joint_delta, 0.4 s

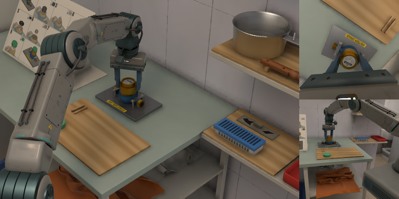R joints -23 60 -26 52 23 72 163, 726 149 872, 0 0 -100, -33 94 0, 59. Torso joints 457. Base. Camera -466 -603 1786, 72 40 -57, 50 -87 2

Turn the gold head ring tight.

R501499503502497498486513 B500500500
